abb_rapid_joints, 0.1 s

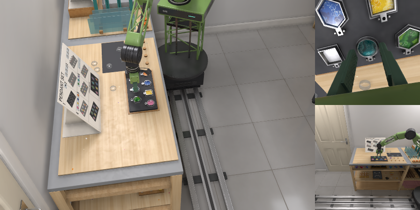R joints -5 51 75 0 53 65, 1022 80 39, 0 0 -100, 87 49 0, 42. Torso joints 603. Base. Camera 2161 704 1359, -61 -26 -75, -37 93 -3
MoveAbsJ [-4.7,51.4,75.2,0.0,53.3,65.1], vmax, fine, tool0;
g_MoveTo 41.9;
Set_torso [603.2];
Set_base [0.0,0.0,0.0];

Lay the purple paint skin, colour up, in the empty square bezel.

MoveAbsJ [-4.3,49.2,77.5,0.0,53.2,60.6], vmax, fine, tool0;
g_MoveTo 46.9;
Set_base [-0.1,0.0,0.0];
